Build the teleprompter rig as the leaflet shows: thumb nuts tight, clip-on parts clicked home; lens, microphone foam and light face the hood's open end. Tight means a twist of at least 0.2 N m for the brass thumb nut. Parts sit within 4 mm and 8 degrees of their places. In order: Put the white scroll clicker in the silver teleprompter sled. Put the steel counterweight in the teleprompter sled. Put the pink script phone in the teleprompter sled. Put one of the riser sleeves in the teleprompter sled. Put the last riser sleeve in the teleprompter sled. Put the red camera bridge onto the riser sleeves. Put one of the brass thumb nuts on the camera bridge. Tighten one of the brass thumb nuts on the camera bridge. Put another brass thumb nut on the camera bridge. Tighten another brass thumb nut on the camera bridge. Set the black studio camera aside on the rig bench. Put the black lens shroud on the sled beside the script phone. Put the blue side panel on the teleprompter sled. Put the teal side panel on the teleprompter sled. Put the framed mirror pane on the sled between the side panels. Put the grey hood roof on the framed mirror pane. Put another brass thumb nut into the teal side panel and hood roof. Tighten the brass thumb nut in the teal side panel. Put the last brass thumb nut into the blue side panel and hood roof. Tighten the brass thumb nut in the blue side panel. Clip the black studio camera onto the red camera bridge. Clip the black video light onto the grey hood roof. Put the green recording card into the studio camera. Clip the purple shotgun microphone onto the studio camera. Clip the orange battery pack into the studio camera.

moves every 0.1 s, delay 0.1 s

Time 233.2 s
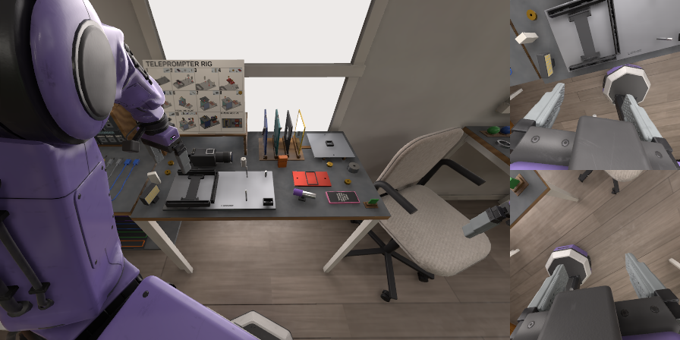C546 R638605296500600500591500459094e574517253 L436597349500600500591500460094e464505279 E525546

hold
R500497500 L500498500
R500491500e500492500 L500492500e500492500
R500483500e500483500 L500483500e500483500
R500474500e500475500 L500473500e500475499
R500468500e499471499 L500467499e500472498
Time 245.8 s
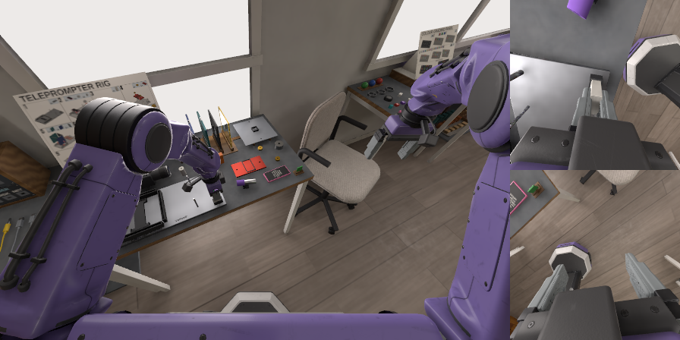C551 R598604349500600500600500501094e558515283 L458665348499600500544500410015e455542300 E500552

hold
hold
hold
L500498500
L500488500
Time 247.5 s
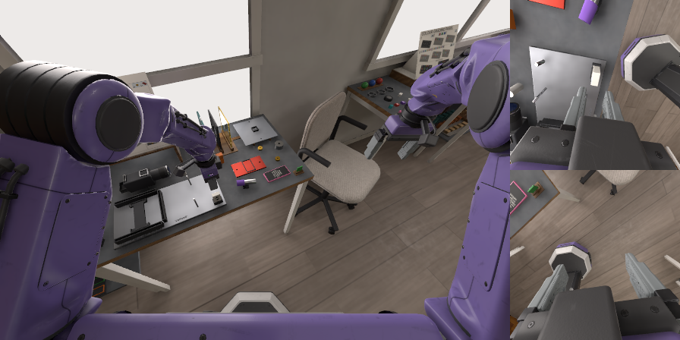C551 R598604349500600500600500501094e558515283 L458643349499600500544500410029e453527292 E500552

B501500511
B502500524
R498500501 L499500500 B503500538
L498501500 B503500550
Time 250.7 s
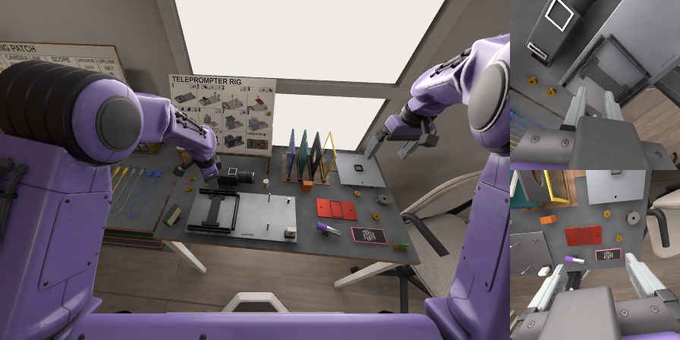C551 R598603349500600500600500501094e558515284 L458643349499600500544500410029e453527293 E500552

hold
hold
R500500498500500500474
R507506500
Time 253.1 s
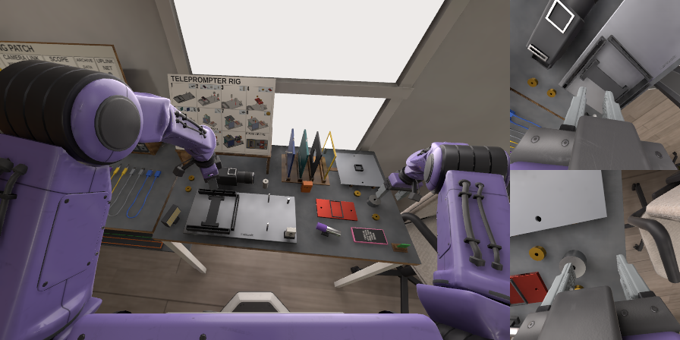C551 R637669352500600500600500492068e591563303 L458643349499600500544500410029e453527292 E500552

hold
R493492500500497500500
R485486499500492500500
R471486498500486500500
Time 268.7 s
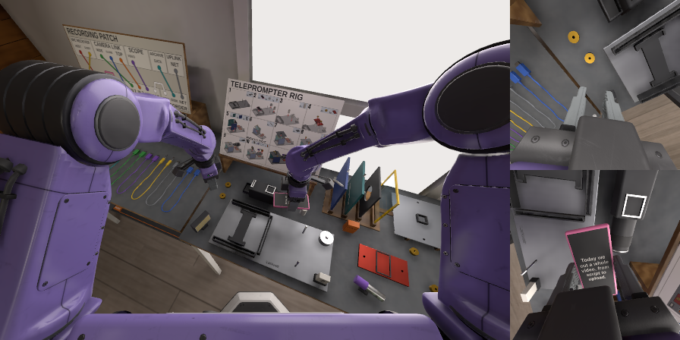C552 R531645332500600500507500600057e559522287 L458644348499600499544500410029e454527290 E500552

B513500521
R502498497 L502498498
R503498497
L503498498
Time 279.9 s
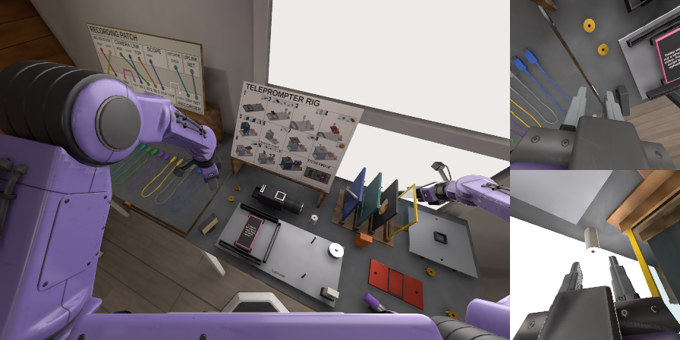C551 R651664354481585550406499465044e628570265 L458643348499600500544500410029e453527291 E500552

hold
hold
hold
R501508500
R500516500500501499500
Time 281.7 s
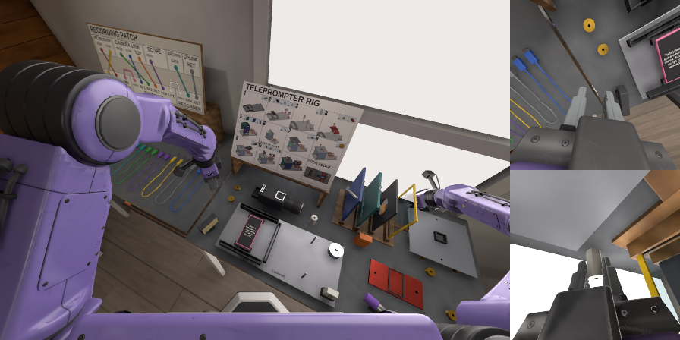C551 R651674354482585550406500466022e626576269 L458643349499600500544500410029e453527292 E500552

R500493500
R500481500
R500463500
R499446500
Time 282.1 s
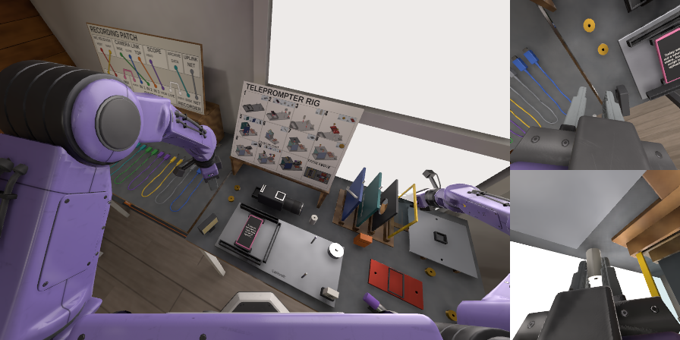C551 R652672354482585550406500466022e626575268 L458643348499600500544500410029e453527291 E500552

R499435499e511470470
R498429499e511476466
R499427499e509482465
R499427500e507488468
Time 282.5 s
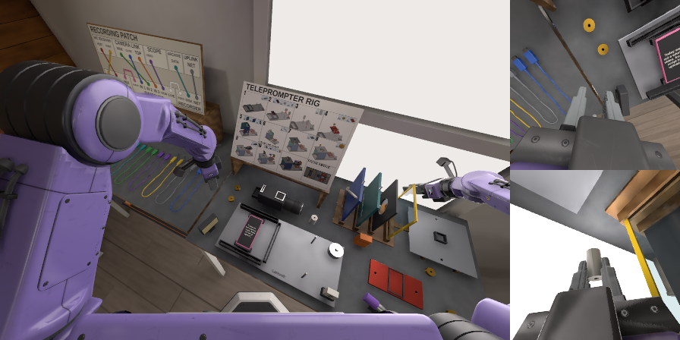C551 R652654354483585550406501466022e630566260 L458643349499600500544500410029e453527292 E500552

R497428501499499500500e504489474
R492430503499497500500e502489483
R478440508499493500500e499485494
R460454514499488500500e496481506
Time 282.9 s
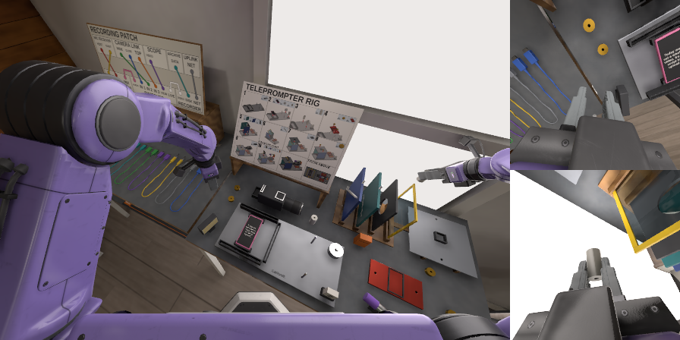C551 R651630354482585550406501465022e632562251 L458643349499600500544500410029e453527292 E500552

R443470519499483500500
R433482520500479500500
R428488518500477501500
R427491514500475501500
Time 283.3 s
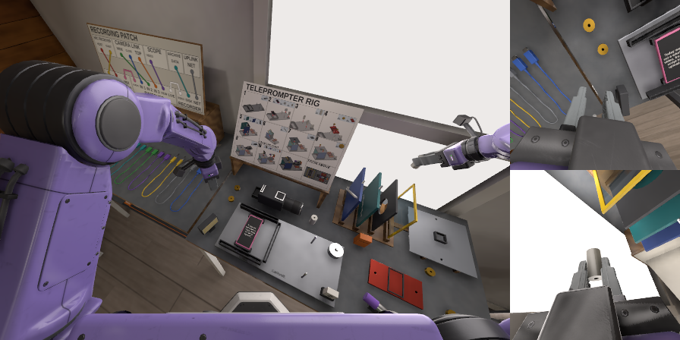C551 R636618359475585546413501451022e630555254 L458643349499600500544500410029e453527292 E500552

R428493509500475501500e491489520
R429494504500474500500e492492517
R432494498501475500500
R434493492501475501500
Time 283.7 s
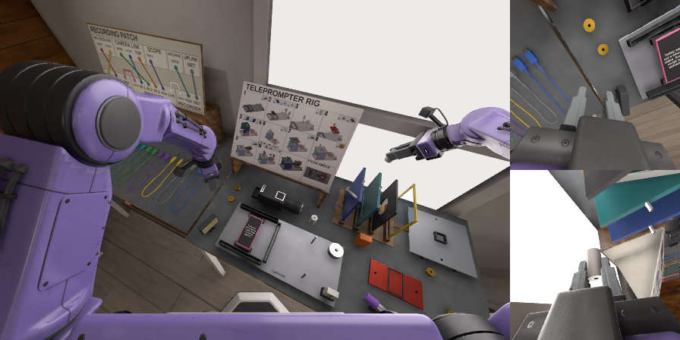C551 R613616363463585537429500429022e627551260 L458643349499600500544500410029e453527292 E500552

R437494486500475501500
R439493481500474501500
R442494475500474500500
R444494470500474500500e499498500
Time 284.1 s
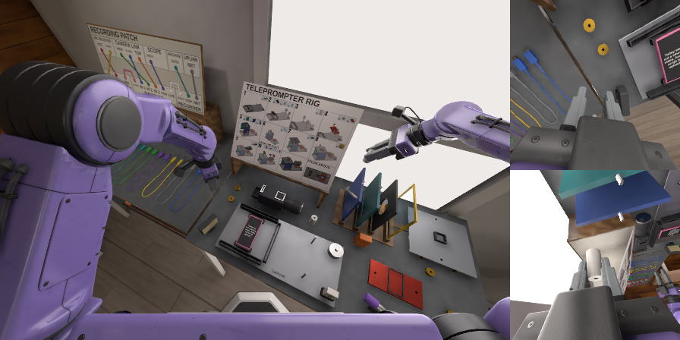C551 R592614359454585526452500412022e625548264 L458644349499600500544500410029e453527292 E500552

R448501464500475500500
R451512460500476501500
R455524456500476501500
R459533453499477501500
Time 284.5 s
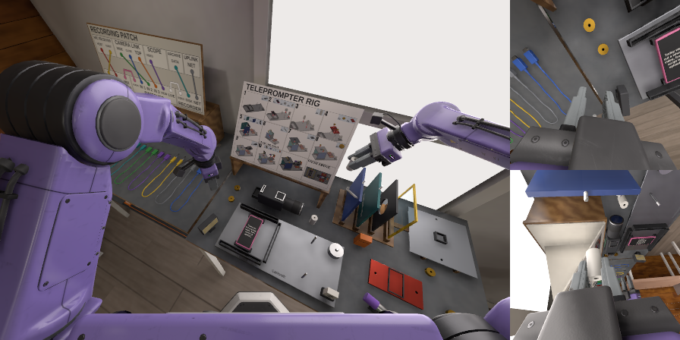C551 R575614348449585512478501402022e625548263 L458643349499600500544500410029e453527292 E500552

R463539450499478500500
R465541448499479500500e505515499
R468541446500479500500
R471541444500480501500
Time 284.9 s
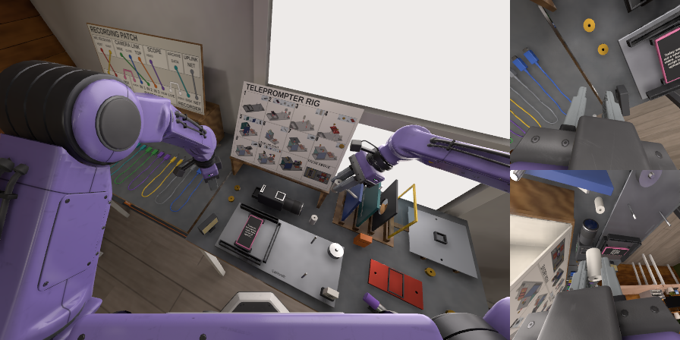C551 R562626333448585498503500400022e626551263 L458643348499600500544500410029e453527292 E500552

R474542444500481501500
R477544444500482500500
R482543452500485500500e500511506
R487539465500489500500e499511509
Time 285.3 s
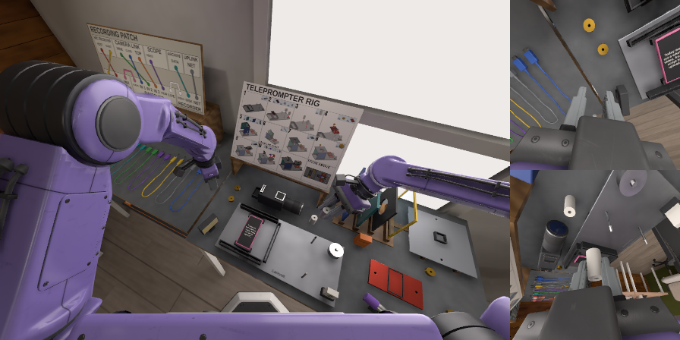C551 R552641313449585486527500404022e627556263 L458643349499600500544500410029e453527292 E500552

R493530479
R497518490
hold
hold
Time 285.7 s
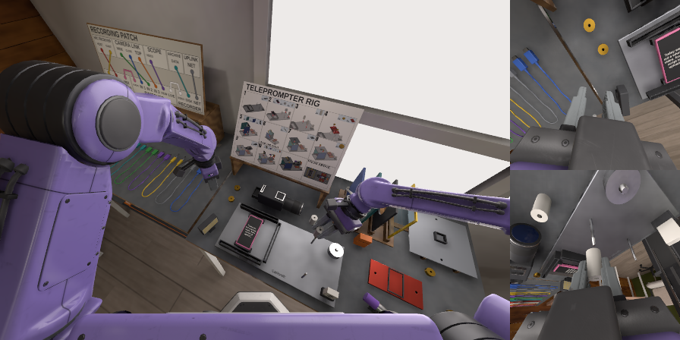C551 R550651306450585482534500406022e627558265 L458643349499600500544500410029e453527292 E500552

hold
hold
R501502500
R501505499500499500500
R501508499
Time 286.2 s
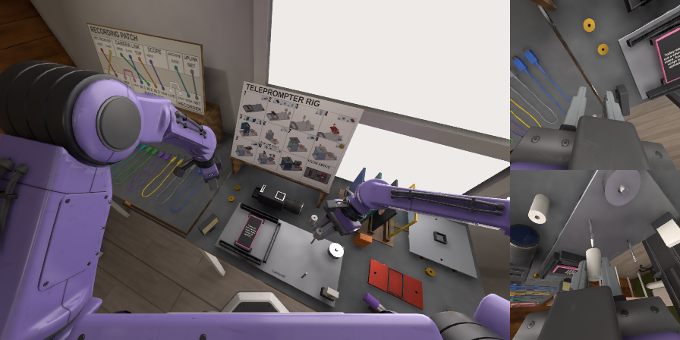C551 R550651305450585482534500406022e627558266 L458644349499600500544500410029e453527292 E500552

R501508499
R500507500
R500506500
hold
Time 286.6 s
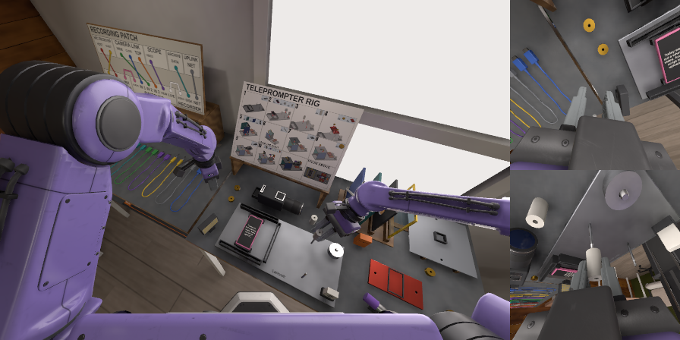C551 R550654305451585482535500406022e626559267 L458644349499600500544500410029e453527292 E500552

hold
hold
hold
R500510500
R500520500
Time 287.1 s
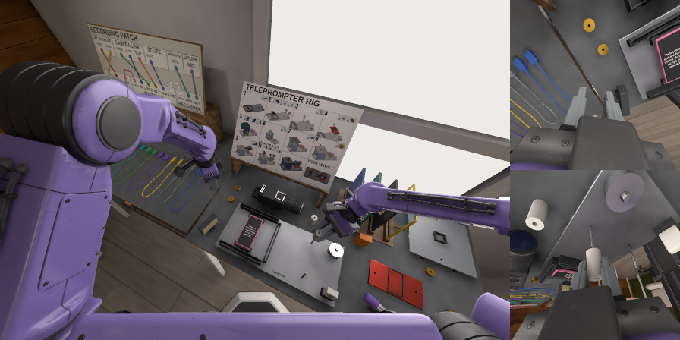C551 R550655305451585482535500406022e626559267 L458644349499600500544500410029e453527292 E500552

R500528500
R500530500
R500530500
R500529500
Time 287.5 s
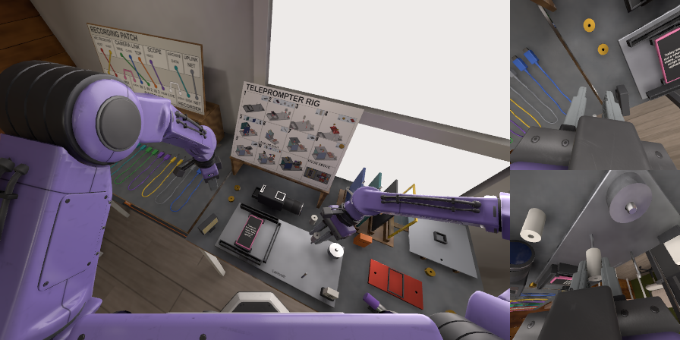C551 R550662305451585481535500406022e624561272 L458644349499600500544500410029e453527292 E500552

R500522500e497512508
R501515500e497510506
Re500505501
R500503500500500500515
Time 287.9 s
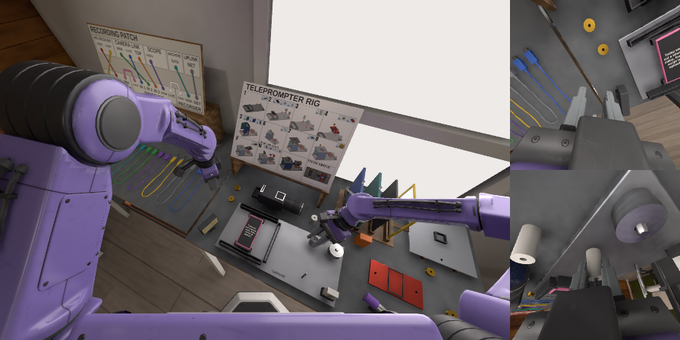C551 R550670305451585481535500406022e622564276 L458643348499600500544500410029e453527292 E500552

hold
R500500500
hold
R500498500
R500489499
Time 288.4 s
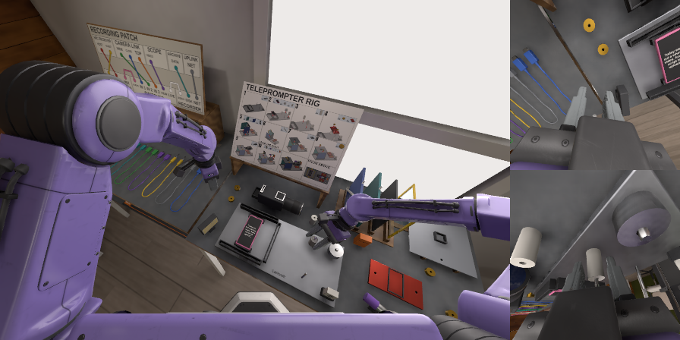C551 R550671305451585481535500406037e622565276 L458644349499600500544500410029e453527292 E500552

R500476500
R500460500
R500449500501500498500e511480473
R502452500504500488500e502468483
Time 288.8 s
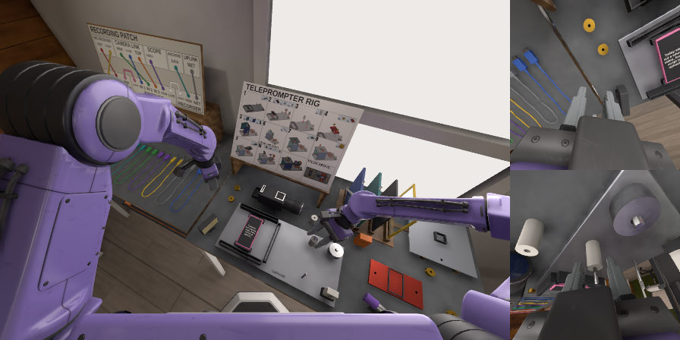C551 R550665305450585482535500406037e623562273 L458644348499600500544500410029e453527292 E500552

R504461501508500477500e487452500
R507474502511500467500e467437520
R509483503512500464500
R508491503511500468500
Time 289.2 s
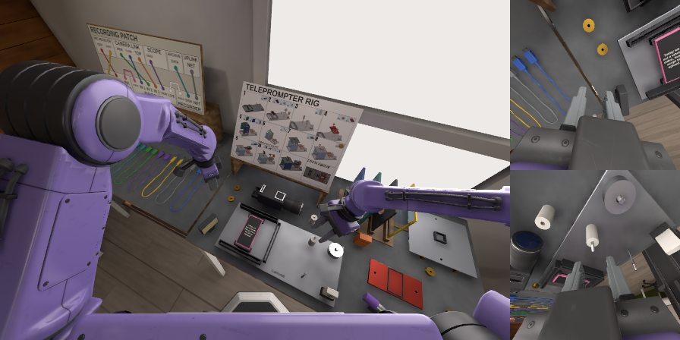C551 R551651306467594488535500406037e621549271 L458643349499600500544500410029e453527292 E500552

R506497503509500476500
R504501501506500485500
hold
hold
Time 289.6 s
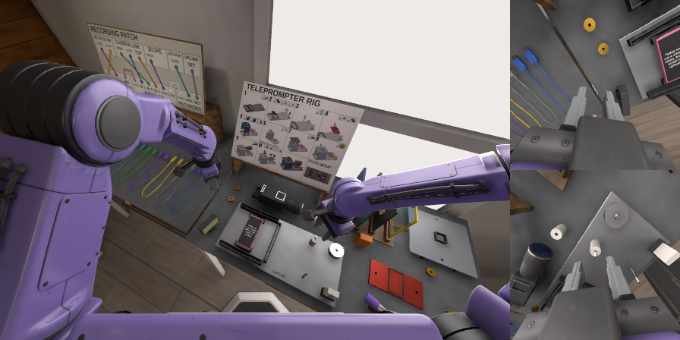C551 R554649306498600499535500406037e606532280 L458643349499600500544500410029e454527292 E500552

hold
hold
hold
B497500495
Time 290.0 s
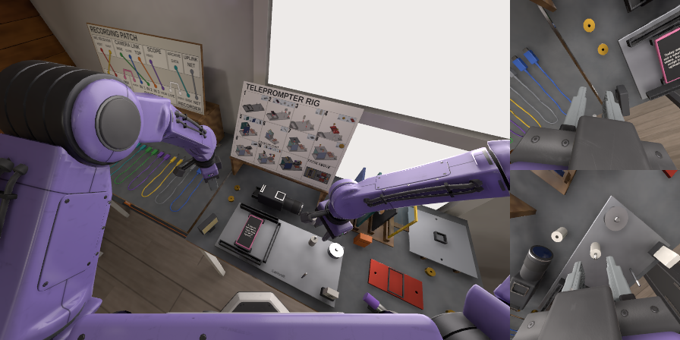C551 R554649306500600500535500406037e603531281 L458643349499600500544500410029e453527292 E500552

B488500482
B475501462
L502498497 B464502443
R503498494 B458503432
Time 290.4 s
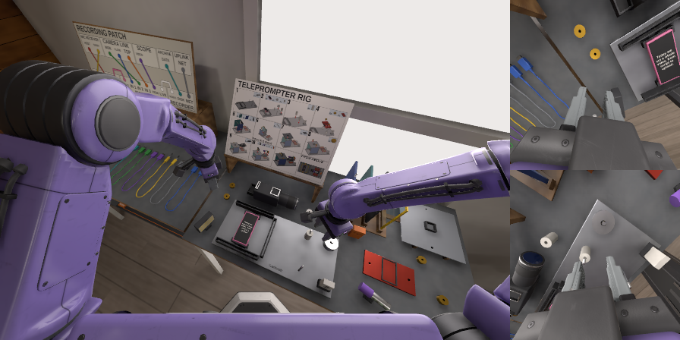C552 R554649305500600499535499406037e603531283 L458644348500600499544499410029e452527290 E500551

L503497496 B457503433
B461503440
B471502454
B484501474
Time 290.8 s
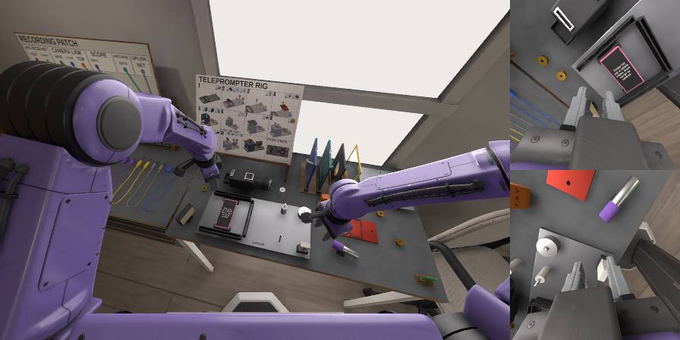C551 R554649307499600501535501406037e602531285 L458643349499600500544500410029e451527294 E500552

R498501504
R498501505 L498502503
hold
hold
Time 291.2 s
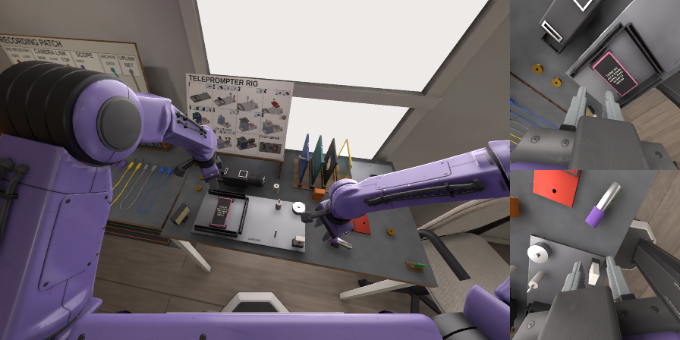C552 R554649306500600500535500406037e604531280 L458643348499600499544500410029e453527291 E500552

hold
hold
hold
hold
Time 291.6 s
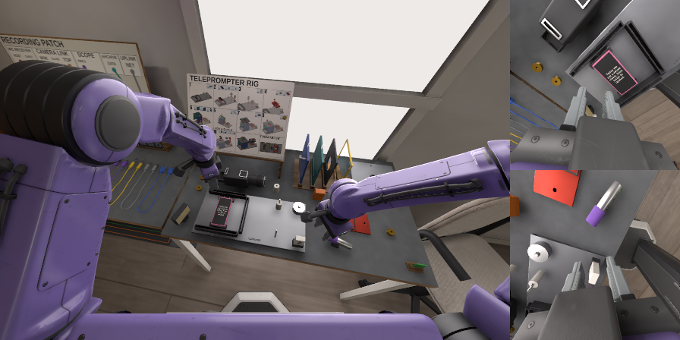C551 R554649307500600500535500406037e603531281 L458643349499600500544500410029e453527292 E500552

R495494510500494500507
R489489520500487500500
R480489536500476500500e491509516
R473495550500468500500e485518527
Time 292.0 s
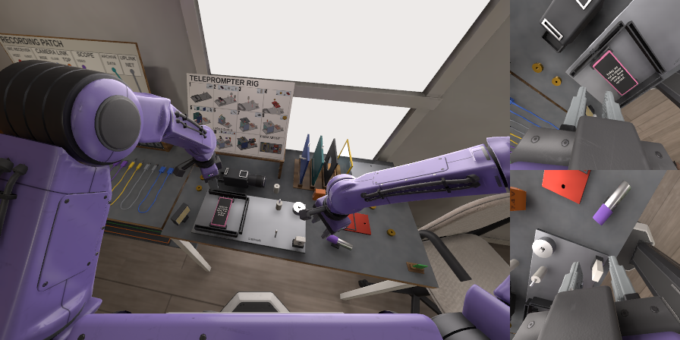C551 R552647310500600500542500409044e603531281 L458643349499600500544500410029e453527292 E500552

R468502560500462500500e480527535
R465508565500459500500e475532538
R465510565500458500500e472536538
R465512565500458501500e469538536
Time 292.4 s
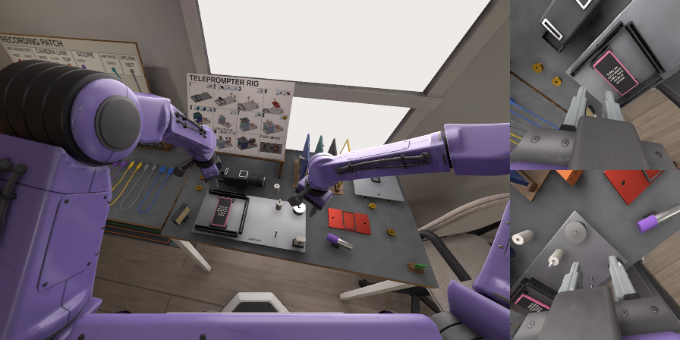C551 R542648329500600499575499434044e597538291 L458643348499600500544500410029e453527291 E500552

R465514563501459501500e467541533
R466519563501460501500e465545530
R467525561501461501500e460550528
R470531558501463500500e458553523
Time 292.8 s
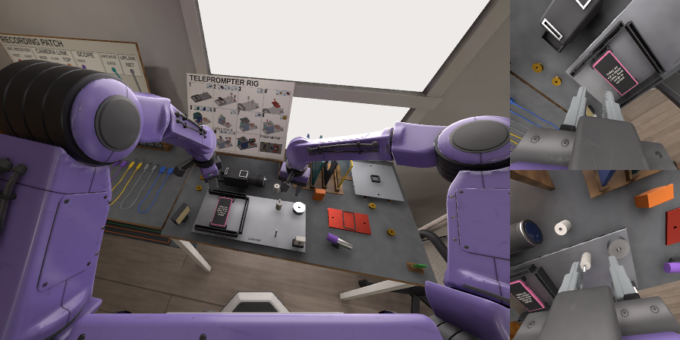C551 R530652349500600499597500474044e586551302 L458643348499600500544500410029e453527292 E500552

R475534545501470500500
R483531532502479500500
R490522518502488500500
hold
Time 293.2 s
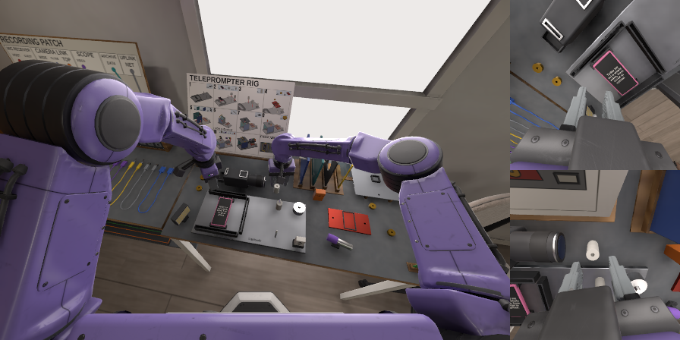C552 R523663363500600499600500506044e573567308 L458643348499600500544500410029e453527291 E500552

hold
hold
hold
R501508500
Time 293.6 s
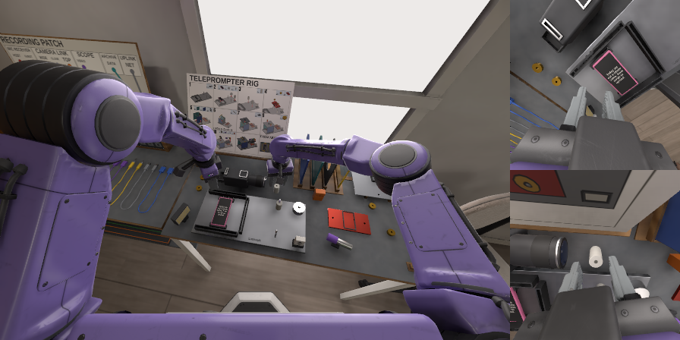C551 R522664364500600500600500509044e571570309 L458643348499600500544500410029e453527292 E500552

R501515500500500501500
R501522499
R501523499
R500520499
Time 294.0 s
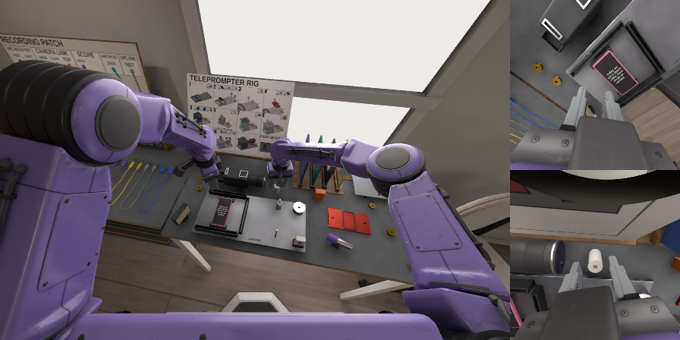C551 R522669364500600500600500509044e570572309 L458643348499600500544500410029e453527292 E500552

R500515500
R500510500
hold
hold
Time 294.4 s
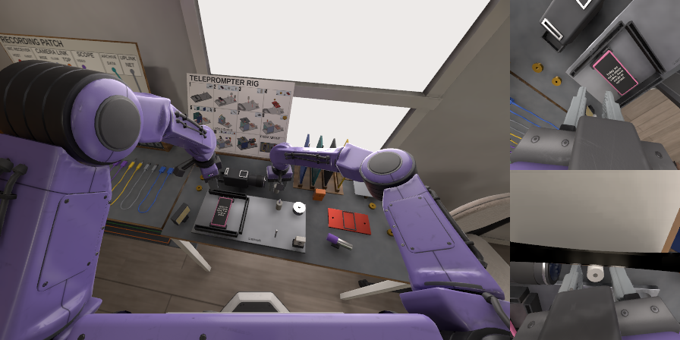C551 R522674364500600500600500509044e569576309 L458643348499600500544500410029e453527292 E500552

R500501500
hold
R500500500500500500460
R500500500500500500460
R500500500500501500460
